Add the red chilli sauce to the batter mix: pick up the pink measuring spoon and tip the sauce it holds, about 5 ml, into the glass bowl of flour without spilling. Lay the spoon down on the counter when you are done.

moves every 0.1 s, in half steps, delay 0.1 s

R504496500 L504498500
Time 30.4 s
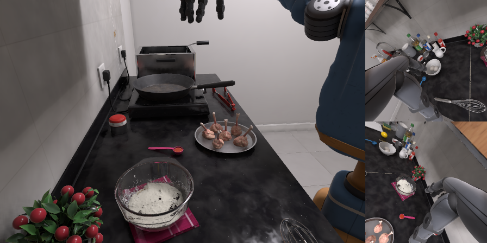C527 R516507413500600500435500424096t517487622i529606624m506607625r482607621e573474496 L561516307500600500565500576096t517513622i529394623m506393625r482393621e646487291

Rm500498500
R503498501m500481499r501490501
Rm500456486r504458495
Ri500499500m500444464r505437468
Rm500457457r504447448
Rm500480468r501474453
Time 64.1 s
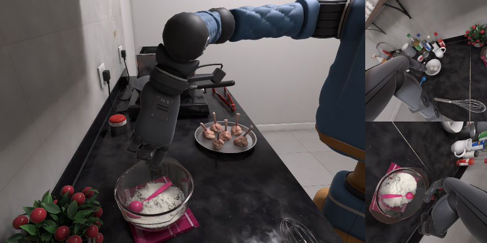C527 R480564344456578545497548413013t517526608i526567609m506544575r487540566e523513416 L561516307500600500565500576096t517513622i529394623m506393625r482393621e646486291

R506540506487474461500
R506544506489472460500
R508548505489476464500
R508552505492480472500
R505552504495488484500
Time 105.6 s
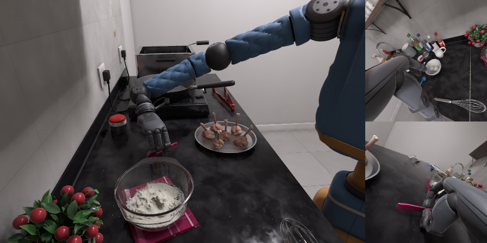C527 R483604394518592466532462413000t517535607i524550607m506544566r487542558e530540448 L561516307500600500565500576096t517513622i529394623m506393625r482393621e646486291

hold
hold
hold
hold
hold
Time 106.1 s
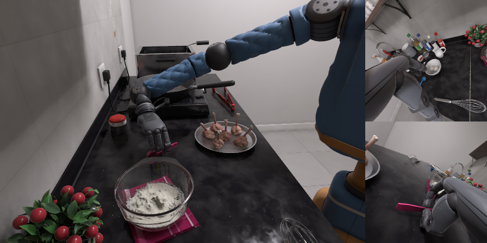C527 R483604394518592466532462413000t517535607i524550607m506544566r487542558e530540448 L561516307500600500565500576096t517513622i529394623m506393625r482393621e646486291

hold
hold
hold
hold
hold
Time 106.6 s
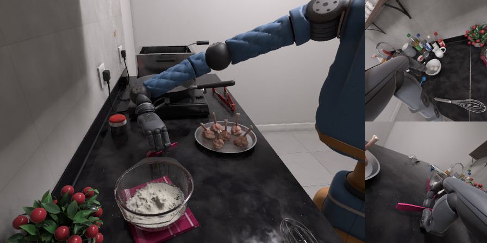C527 R483604394518592466532462413000t517535607i524550607m506544566r487542558e530540448 L561516307500600500565500576096t517513622i529394623m506393625r482393621e646486291

hold
hold
hold
hold
hold
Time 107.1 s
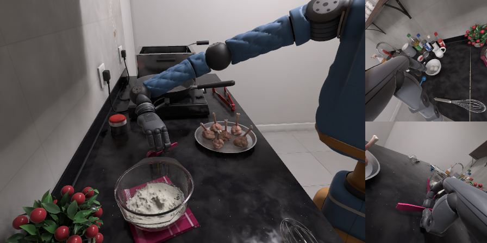C527 R483604394518592466532462413000t517535607i524550607m506544566r487542558e530540448 L561516307500600500565500576096t517513622i529394623m506393625r482393621e646486291

hold
hold
hold
hold
hold
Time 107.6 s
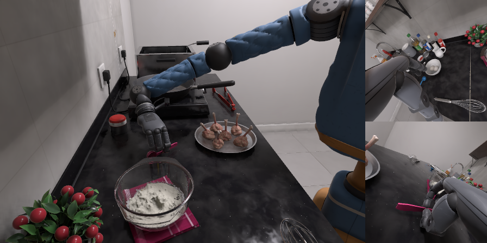C527 R483604394518592466532462413000t517535607i524550607m506544566r487542558e530540448 L561516307500600500565500576096t517513622i529394623m506393625r482393621e646486291

hold
hold
hold
hold
hold
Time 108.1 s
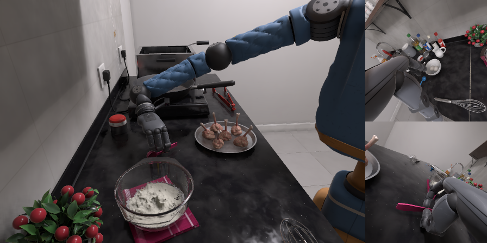C527 R483604394518592466532462413000t517535607i524550607m506544566r487542558e530540448 L561516307500600500565500576096t517513622i529394623m506393625r482393621e646486291

hold
hold
hold
hold
hold
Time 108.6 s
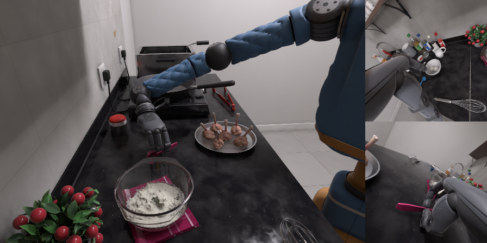C527 R483604394518592466532462413000t517535607i524550607m506544566r487542558e530540448 L561516307500600500565500576096t517513622i529394623m506393625r482393621e646486291

hold
hold
hold
hold
hold
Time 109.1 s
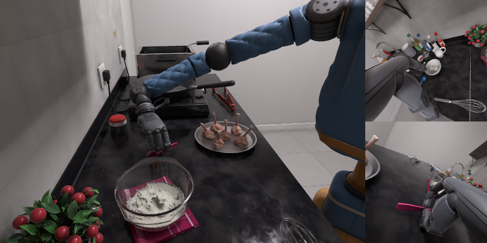C527 R483604394518592466532462413000t517535607i524550607m506544566r487542558e530540448 L561516307500600500565500576096t517513622i529394623m506393625r482393621e646486291

hold
hold
hold
hold
hold
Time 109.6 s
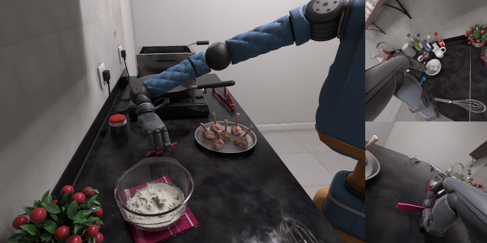C527 R483604394518592466532462413000t517535607i524550607m506544566r487542558e530540448 L561516307500600500565500576096t517513622i529394623m506393625r482393621e646486291

hold
hold
hold
hold
hold
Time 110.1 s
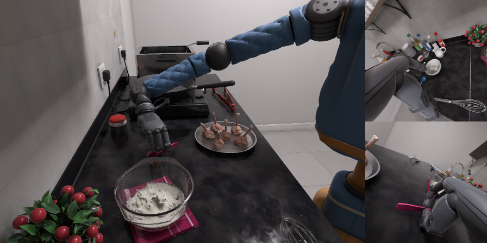C527 R483604394518592466532462413000t517535607i524550607m506544566r487542558e530540448 L561516307500600500565500576096t517513622i529394623m506393625r482393621e646486291

R503496501
R502496503t500501500
R502496503t500499500i500501500
R500496504
R500496504t500498500i500502500
